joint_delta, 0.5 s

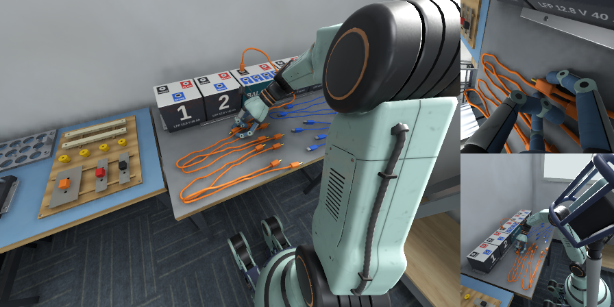R joints 24 13 100 50 77 51, 472 -11 20, 9 70 -71, -9 -70 -70, 35, tips 0 29 102, 24 11 146, -20 11 146. Torso joints 34. Base. Camera 87 180 448, 54 -24 -81, -41 -91 0

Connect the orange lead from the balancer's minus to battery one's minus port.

R502497507499501497506t500500500i498513501m496503500 B500500500
